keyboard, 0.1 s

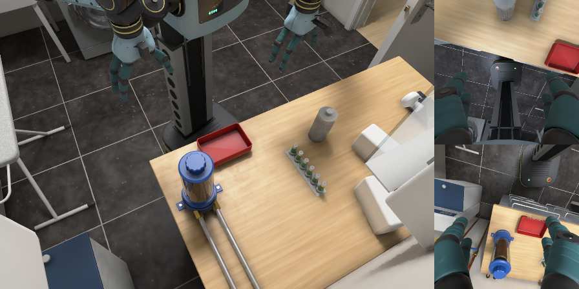R -172 528 503, 0 100 0, 75 0 67, 112, tips 19 -66 131, 19 66 131, -19 66 131, -19 -66 131. L 215 579 654, 0 100 0, -75 0 -66, 112, tips 19 66 131, 19 -66 131, -19 -66 131, -19 66 131. Base. Camera 830, 0 86 52, 100 -1 0

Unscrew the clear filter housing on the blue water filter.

R> thumb 0 1 0 index 0 -1 0 middle 0 -1 0 ring 0 1 0 L> thumb 0 -1 0 index 0 1 0 middle 0 1 0 ring 0 -1 0
